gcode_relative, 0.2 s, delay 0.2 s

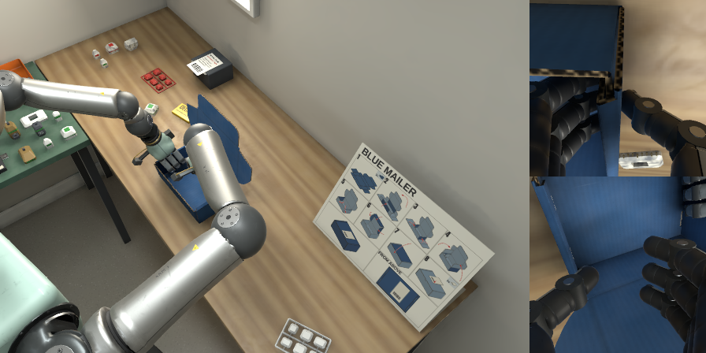R 623 23 149, 20 32 -93, 25 90 36, 35, tips 0 -25 145, 23 29 146, 0 28 146, -23 26 145. L 659 213 32, 29 -10 -95, 28 96 -1, 3, tips 0 9 142, 23 -13 144, 0 -12 145, -23 -11 145. Base. Camera 113 -603 1200, 47 37 -80, 63 -78 0

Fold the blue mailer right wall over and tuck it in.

T1 G91 G1 X21.8 Y32.7 Z-11.0 A9.7 B-1.4 C-0.3 S41.0
T1 M100 (thumb) 0.0 1.2 -0.4
T1 M100 (index) 0.0 -1.8 -0.1
T1 M100 (middle) 0.0 -1.3 0.9
T1 M100 (ring) 0.0 -1.3 0.5
T2 G91 G1 X0.0 Y0.0 Z0.0 A0.0 B0.0 C0.0 S0.0
